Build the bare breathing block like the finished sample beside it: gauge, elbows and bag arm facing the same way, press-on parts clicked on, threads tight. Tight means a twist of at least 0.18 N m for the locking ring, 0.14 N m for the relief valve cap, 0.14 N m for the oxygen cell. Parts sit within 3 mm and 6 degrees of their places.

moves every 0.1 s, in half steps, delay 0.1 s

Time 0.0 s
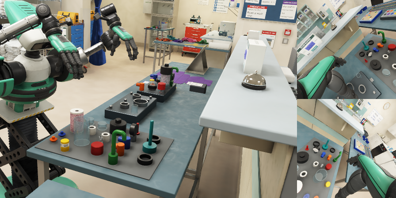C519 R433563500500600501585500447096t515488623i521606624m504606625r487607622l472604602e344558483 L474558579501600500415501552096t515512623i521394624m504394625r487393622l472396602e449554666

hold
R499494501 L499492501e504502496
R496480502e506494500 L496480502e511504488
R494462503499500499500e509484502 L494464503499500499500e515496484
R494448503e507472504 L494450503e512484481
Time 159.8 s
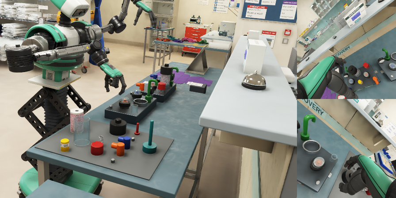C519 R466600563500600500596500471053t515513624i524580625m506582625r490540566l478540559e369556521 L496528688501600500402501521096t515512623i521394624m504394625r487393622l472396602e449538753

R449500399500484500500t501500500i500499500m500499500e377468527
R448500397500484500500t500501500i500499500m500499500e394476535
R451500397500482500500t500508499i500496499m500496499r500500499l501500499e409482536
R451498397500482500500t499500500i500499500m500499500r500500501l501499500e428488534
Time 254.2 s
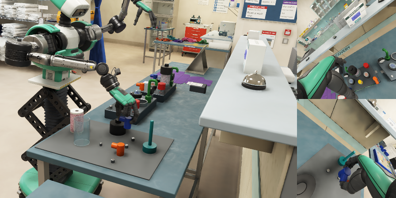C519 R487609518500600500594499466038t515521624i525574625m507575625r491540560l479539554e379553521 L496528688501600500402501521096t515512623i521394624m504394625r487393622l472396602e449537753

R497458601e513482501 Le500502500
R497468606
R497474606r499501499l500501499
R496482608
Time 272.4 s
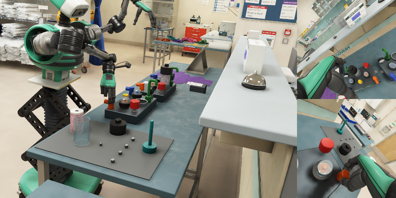C519 R463619585502600498514498401021t516529624i524565625m507565624r490543556l478542551e425543541 L496528688501600500402501521096t515512623i521394624m504394625r487393622l472396602e449537753

R500532500
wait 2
R500522500
R500512500
R500504500
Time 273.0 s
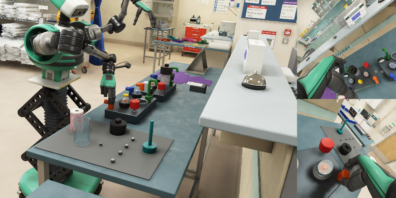C519 R464619586501600498514498401021t516529624i525565625m507566624r490543556l478542551e425543541 L496528688501600500402501521096t515512623i521394624m504394625r487393622l472396602e449537753

R500500500
R500498500
R500496500
hold
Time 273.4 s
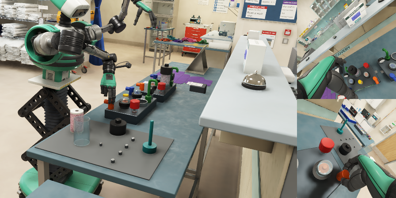C519 R463619585500600499514499401021t516529624i525565625m507566625r490543556l478542551e425543540 L497528688501600500402501521096t515512623i521394624m504394625r487393622l472396602e449537753

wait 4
Rt501517495i498492498m499492497
R500498500500498500500t500501500i500499500m500499500
Rt500499500i500501500m500501500
Rt500499500i500501500m501502500
R500498500500498500500t500499500i500502500m500502500
Rt500498500i500503500m500503500
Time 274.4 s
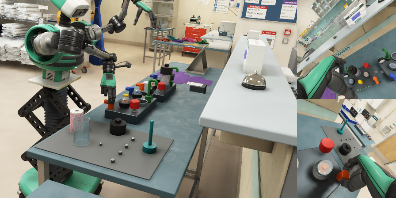C519 R464619585500600499515499401026t516526624i525567626m507568625r490543556l478542551e425542540 L496528688501600500402501521096t515512623i521394624m504394625r487393622l472396602e449537753

Rt500491500i500508500m500508500r500498504l501498502
R499500501500498500500t500492500i499506500m500506500r500499503l501497503e500490500
Rt500495500r500498507l500498505e500490503
R500494500500498500500r500500504l500499504
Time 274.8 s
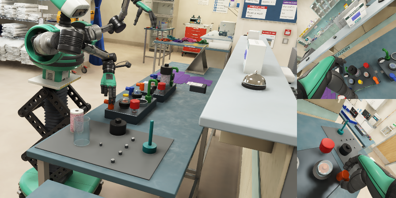C519 R464618586500600499517499401040t515519625i524574626m507575625r490542559l479539553e425541541 L497528688501600500402501521096t515512623i521394624m504394625r487393622l472396602e449537753

R499480499r500500504
R498466496t500499500i500502500m500501500r500500502l501500502
R494458480500496500500t500493500i500508500m500507500r500500502
R489458459500492500500t500488500i500513500m500513500r500500502l501500502
